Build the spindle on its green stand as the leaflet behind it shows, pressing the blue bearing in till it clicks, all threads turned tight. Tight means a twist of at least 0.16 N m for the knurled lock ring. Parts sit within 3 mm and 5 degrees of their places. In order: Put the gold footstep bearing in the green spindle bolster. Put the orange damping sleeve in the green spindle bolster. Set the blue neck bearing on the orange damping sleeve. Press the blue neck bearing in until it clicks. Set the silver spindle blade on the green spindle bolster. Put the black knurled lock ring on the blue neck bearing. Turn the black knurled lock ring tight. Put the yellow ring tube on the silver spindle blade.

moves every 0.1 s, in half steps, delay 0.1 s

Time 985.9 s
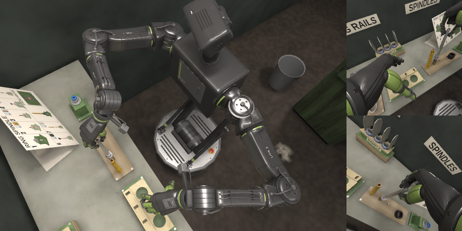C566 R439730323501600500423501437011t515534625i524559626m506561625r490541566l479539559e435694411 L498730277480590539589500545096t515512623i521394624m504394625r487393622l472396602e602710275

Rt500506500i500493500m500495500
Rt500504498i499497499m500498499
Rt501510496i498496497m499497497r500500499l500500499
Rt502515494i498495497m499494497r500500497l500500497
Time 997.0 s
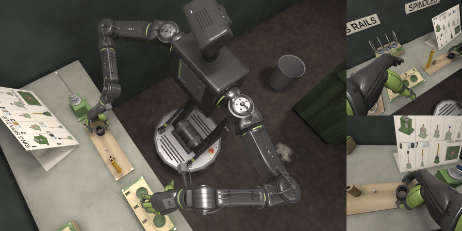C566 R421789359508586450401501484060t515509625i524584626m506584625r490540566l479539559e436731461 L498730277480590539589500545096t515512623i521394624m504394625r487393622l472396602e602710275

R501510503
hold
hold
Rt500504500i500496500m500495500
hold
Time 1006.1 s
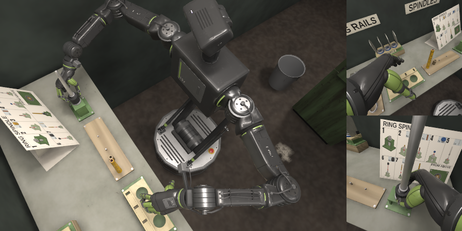C566 R391768392524587457414498449039t517518624i524572625m506572625r490543556l478541551e445716485 L498730277480590539589500545096t515512623i521394624m504394625r487393622l472396602e602710275

R508502502500550500500t499518496i499489498
R510504501503556499500e501516498
R510504501503566499500e492524487
R510502501500574500500
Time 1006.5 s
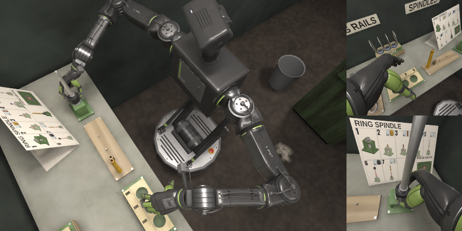C566 R392768392506587451401499485039t516519624i525572625m506573625r490543556l478541551e447717487 L498730277480590539589500545096t515512623i521394624m504394625r487393622l472396602e602710275

R509502499499580502500
R509502499502582501500
R509502497502584501500
R510502495502580501500e459530403
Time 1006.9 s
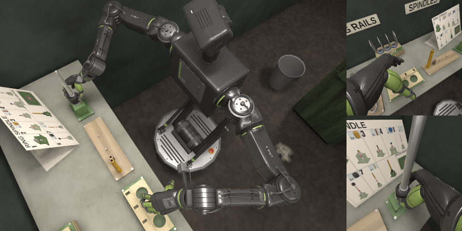C566 R392768393481587455406498535039t515519624i525572626m506573625r490543556l478541551e441723477 L498730277480590539589500545096t515512623i521394624m504394625r487393622l472396602e602710275

R508500496502564501500e469516413
R507500498503544499500t501511498i499493498m500493498
R504500499501526498500t500503500i500498500m500498500
R504500499500514500500t500498500i500501500m500501500
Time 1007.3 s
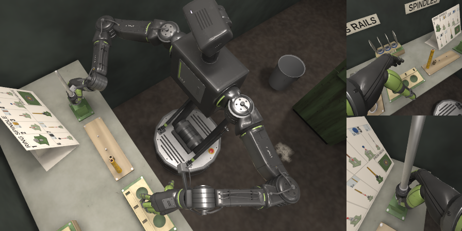C566 R392768392461587471436497577039t515519624i525573626m506574625r490543556l478541551e434727460 L498730277480590539589500545096t515512623i521394624m504394625r487393622l472396602e602710275

Rt500496500i500503500m500503500
R502500501501496498500t500494500i500507500m500505500r500500501l500500501
R499500502501478498500t500496500i499506499m500505499r500498504
R498498506500456500500t500499500r500499503l501498505
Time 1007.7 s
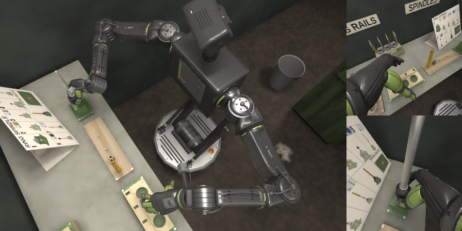C566 R393768392459587473442498581047t515515624i525577626m506578626r490543556l478541552e434728458 L498730277480590539589500545096t515512623i521394624m504394625r487393622l472396602e602710275

R497498510500432500500i499500500m500501500r500498506l500499504
R495498509500414500500l500499502
R493500508498408499500r500500504l500500502
R492498506498412499500r500500502
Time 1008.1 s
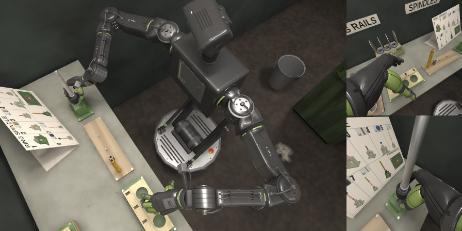C566 R392769392473588461416498554052t515514624i524581625m506581625r490541561l478540556e440723475 L498730277480590539589500545096t515512623i521394624m504394625r487393622l472396602e602710275

R493496502498422499500r500500502e529464549
R494494500497434501500r500500502l500500502
R494494500497440501500
R496496501498444499500
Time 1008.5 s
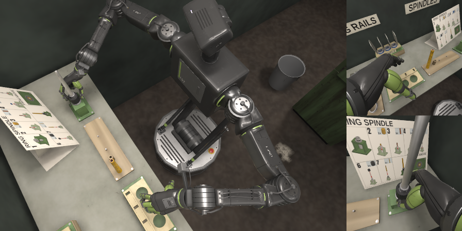C566 R392769392502588452400499495051t515514624i524580626m506580625r490540565l478540557e447717486 L498730277480590539589500545096t515512623i521394624m504394625r487393622l472396602e602710275

R495496503498450499500
R496496501499450502500l501499501
R497496497499448502500
R497498495500442500500
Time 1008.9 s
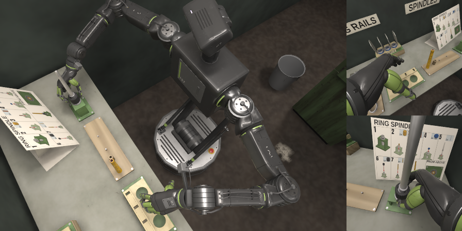C566 R391768393523587456413499451051t515514624i524580626m506580625r490541566l478540559e446717485 L498730277480590539589500545096t515512623i521394624m504394625r487393622l472396602e602710275

R499496496498440499500e475534454
R500496494497432501500
R500498494499422502500
R498496493499420502500t500505501i500495500m500495500
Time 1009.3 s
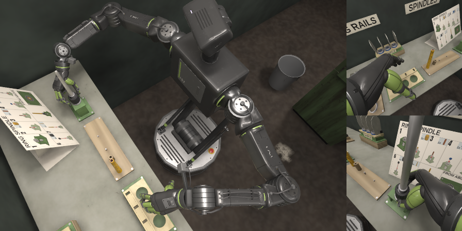C566 R391768392540587470443498418051t515514624i524580626m506580625r490541566l479539560e440723475 L498730277480590539589500545096t515512623i521394624m504394625r487393622l472396602e602710275

R499496496500434500500
R501496498500454500500t500499500i500495500m500495500
R502496501499478502500t500499500i500494500m500495500
Ri500494500m501495500
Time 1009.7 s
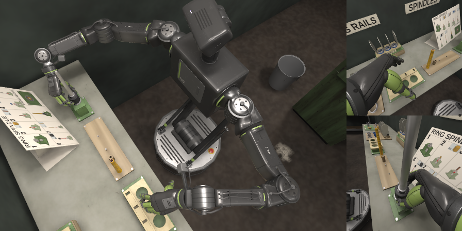C566 R391767391550586491489496401045t516515625i524575626m506575625r490541566l479539560e432726454 L498730277480590539589500545096t515512623i521394624m504394625r487393622l472396602e602710275

R501498504502500501500i500494500m501495500
R501500504502508501500i500499500m500495500
R503500505502526501500t500507499i499496499m500497499l500500499
R503500509502546501500t500515498i499493498m499495498r500500497l500500498
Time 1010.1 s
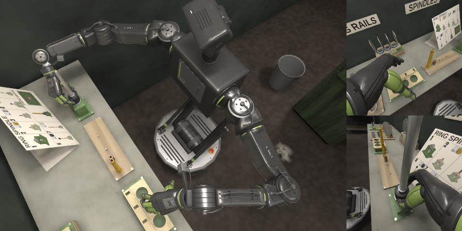C566 R391767391549587492490496401042t515514625i524571626m507571626r490541566l479539560e432725454 L498730277480590539589500545096t515512623i521394624m504394625r487393622l472396602e602710275

R503502511500568500500t501521496i499490497m499492497l501500497e537488608
R505502512500580500500r500500497
R507502511500578500500t502520496i498488498m500490497r500500497l501501497
R508502509500570500500
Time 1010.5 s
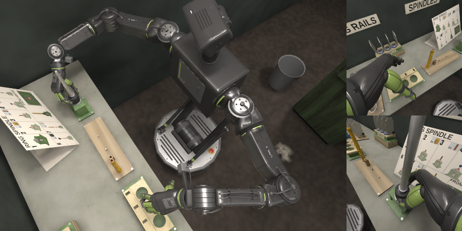C566 R391767391541587472447498415039t515517624i524571625m506571625r490540563l479539557e439723474 L498730277480590539589500545096t515512623i521394624m504394625r487393622l472396602e602710275

R508502507501566498500r500500497l500500498
R508502507501558498500i498487497r500500497l500500498
R509502505500552500500
R511502504500552500500t503519497r499501497l500501498
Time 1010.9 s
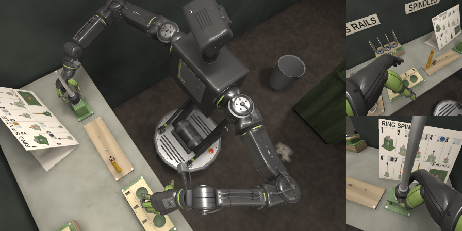C566 R391768392523587457413498450039t514517624i524571626m506571625r491540560l479540554e446718485 L498730277480590539589500545096t515512623i521394624m504394625r487393622l472396602e602710275

R511502504501556498500
R512502502501558498500
R512502502500560500500r500501499l500501499
R513502500500572500500
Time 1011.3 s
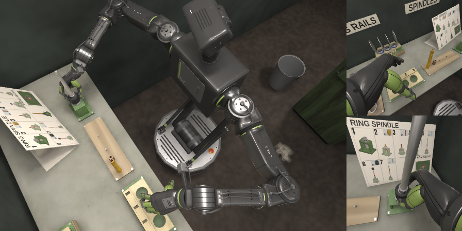C566 R391768393507587451401499484039t515517624i524571626m506571625r490541557l479541552e447718487 L498730277480590539589500545096t515512623i521394624m504394625r487393622l472396602e602710275

R514502496500584500500
R514500496500592500500r500501499
R513500493500592500500e453540395
R513500493502578501500e462530400
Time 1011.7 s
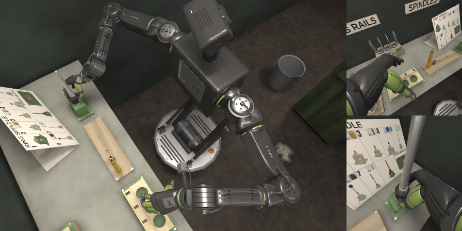C566 R392768393476587458412498547039t515517624i524571626m506571625r490542556l478541551e441725476 L498730277480590539589500545096t515512623i521394624m504394625r487393622l472396602e602710275

R511498493502556501500t503516497i499489497m500491497
R508500494500536500500t501507499i499495499m500496499
R506498495498520499500t500499500i500501500m500501500
Rt500497500i500502500m500502500
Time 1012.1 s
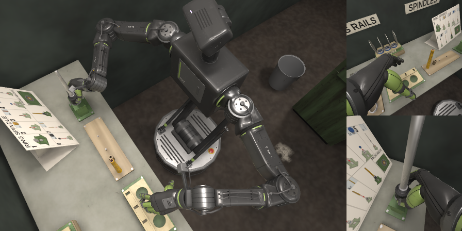C566 R392768393460587473439497579039t515517624i524571626m507572625r490543556l478541551e435730459 L498730277480590539589500545096t515512623i521394624m504394625r487393622l472396602e602710275

Rt500495500i500504500m500504500
R503500499500500500500t500494500i499509499m500507499r500499504l500500502
Rt500499500m500506499l500499503
Ri499504499r500497504l501497504
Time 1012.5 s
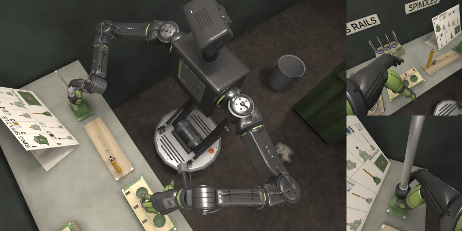C566 R393768392459587474444498582050t514512624i524578626m507578626r490542557l478541552e434730458 L498730277480590539589500545096t515512623i521394624m504394625r487393622l472396602e602710275

R501498503t501502500i500499500m499500500r500499505l501498505
R501498504m500499500l500500503
Rr500501503l500500503
R501498504i500499500r500500502
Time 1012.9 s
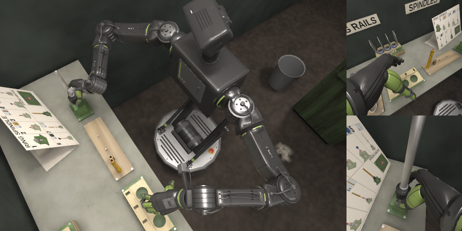C566 R393768392459587474444498583052t515513624i524581625m506580625r490540563l479539557e434730458 L498730277480590539589500545096t515512623i521394624m504394625r487393622l472396602e602710275

Rr500500502
Rl500500501
hold
R501500503500492500500
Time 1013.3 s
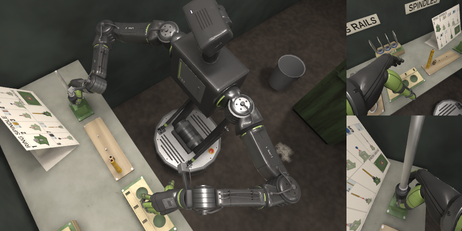C566 R393768392459587474444498583052t515513624i524580625m507580625r490540566l478539559e435730458 L498730277480590539589500545096t515512623i521394624m504394625r487393622l472396602e602710275

R499500504500474500500
R496498505500452500500
R496498507500430500500
R496498507500414500500
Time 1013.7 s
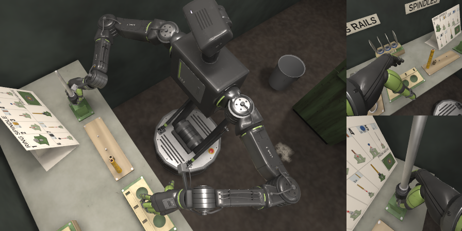C566 R392769392467588465424498565052t515513624i524580625m507580625r490541566l478539559e436728465 L498730277480590539589500545096t515512623i521394624m504394625r487393622l472396602e602710275

R494498506498408499500
R494496505498412499500
R495496503498424499500
R494496500498434499500e515474526
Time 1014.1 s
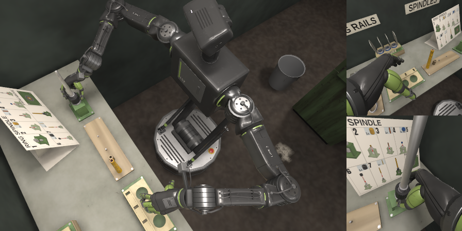C566 R392769393496588452400498506052t515513624i524580625m507580625r490541566l478539559e445721484 L498730277480590539589500545096t515512623i521394624m504394625r487393622l472396602e602710275

R494496500498440499500
R494494500497446501500
R496496501499448502500
R496496499500448500500
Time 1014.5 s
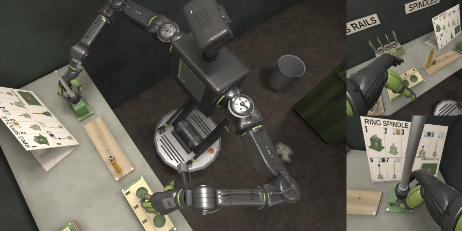C566 R391769393515587453405499467052t515513624i524580625m507580625r490541566l478539559e447717487 L498730277480590539589500545096t515512623i521394624m504394625r487393622l472396602e602710275

R496496499500444500500
R497498495498440499500e478532462
R499498496497436501500
R499498496497430501500
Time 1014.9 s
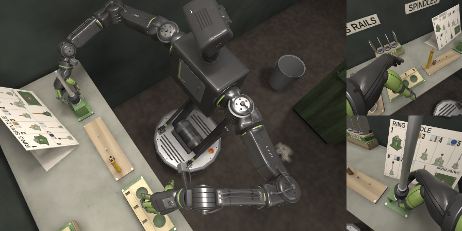C566 R391768392533587463427499432052t515513624i524580625m507580625r490541566l478539559e443721481 L498730277480590539589500545096t515512623i521394624m504394625r487393622l472396602e602710275

R498496493499422502500
R500496492500424500500t500505500i500495500m500495500
R502496494500438500500
R503496499499460502500t500505500i500495500m500496500
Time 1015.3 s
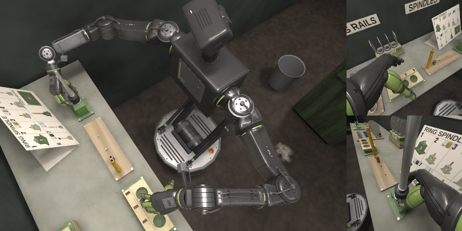C566 R391768391549586487479497402047t515516624i524577625m507577625r490541566l478539559e435727462 L498730277480590539589500545096t515512623i521394624m504394625r487393622l472396602e602710275

Rt500499500i500495500m500496500
R501498504502496501500i500495500m500496500
Ri500500499m500496500
R501500504502510501500t500504500i500498500m500499500
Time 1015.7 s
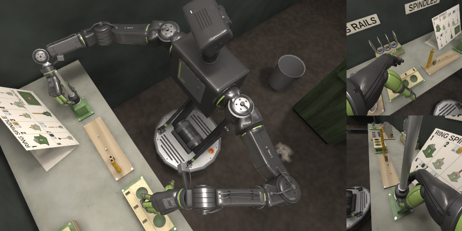C566 R391767391549587493492496400043t515515624i524574626m507573625r490541566l478539559e432726452 L498730277480590539589500545096t515512623i521394624m504394625r487393622l472396602e602710275

R502500507500530500500t500512499i499494499m500496499r500500498l501500498
R503500509500552500500t501518497i499491499m499493498r500500497
R503500509502572501500t502519496i499490498m499492497l501501497e541490611
R505500510500580500500t502519496i499488498m500490497r500500497e544474608
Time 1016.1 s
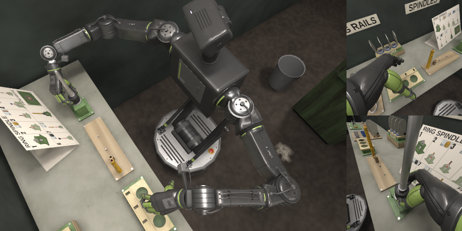C566 R391768392547587483471497404040t515518624i524573625m506573625r490541564l479539558e435727463 L498730277480590539589500545096t515512623i521394624m504394625r487393622l472396602e602710275

R506500508500576500500r500500497l501500498
R506500506500572500500r500500497l500500498
R509500505500564500500r500500497l500500498
R509500505500556500500
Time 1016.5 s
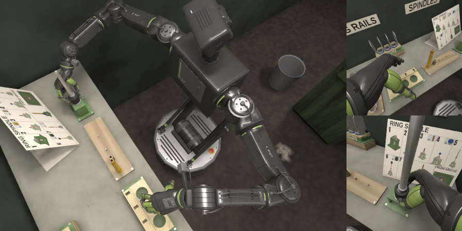C566 R391768393528587460420498440039t515519624i524573626m507572625r490540560l479540555e444721482 L498730277480590539589500545096t515512623i521394624m504394625r487393622l472396602e602710275

R508502502500554500500r500501497l500501498
R510502503500554500500
R510502501500556500500
R508502500501560498500i498488497m499490497r499501499l500501499
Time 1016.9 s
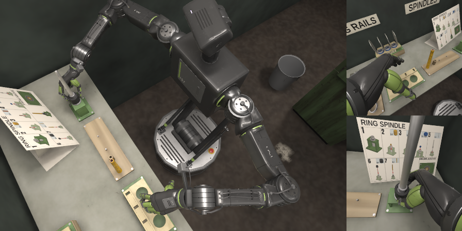C566 R391768393512587452404498472039t515519624i524573626m507572625r491541557l479541552e448718488 L498730277480590539589500545096t515512623i521394624m504394625r487393622l472396602e602710275

R509500499501566498500
R509502497502576501500
R509500497502588501500
R510500495502592501500t504518497r500501499l500500499
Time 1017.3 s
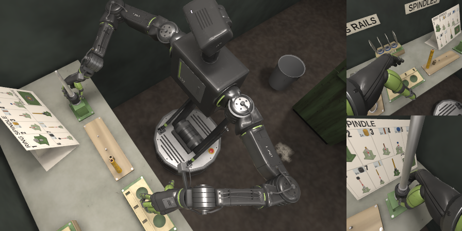C566 R392768393488587453402498521039t514519624i524573625m506572625r490542557l478542552e445722483 L498730277480590539589500545096t515512623i521394624m504394625r487393622l472396602e602710275

R508500494502586501500
R506498494502570501500e469532406
R504498495502550501500t502513498i499493499m500495499e478518428
R503498497500530500500t500503500i500498500m500499500
